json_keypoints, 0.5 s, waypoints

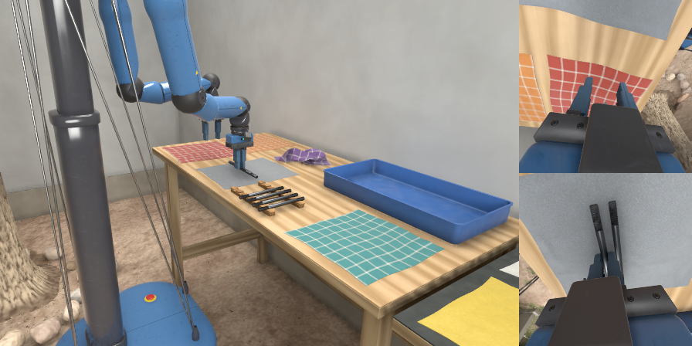R 429 3 34, 0 0 -100, 100 0 0, 11. L 420 221 100, -1 0 -100, -100 0 1, 45. Base. Camera -265 -1200 478, 52 79 -32, 84 -54 1
{"right": {"points": [429.5, 2.8, 153.7, 413.4, 2.5, 33.7, 444.7, 2.5, 33.6]}, "left": {"points": [420.5, 220.4, 220.5, 387.3, 220.8, 100.7, 452.3, 221.0, 100.3]}, "base": [0.0, 0.0, 0.000]}

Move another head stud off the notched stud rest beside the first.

{"right": {"points": [429.2, 2.2, 140.2, 418.7, 1.9, 20.2, 439.0, 1.9, 20.2]}, "left": {"points": [420.3, 220.3, 220.6, 387.2, 220.7, 100.8, 452.2, 221.0, 100.4]}, "base": [0.1, 0.1, 0.000]}
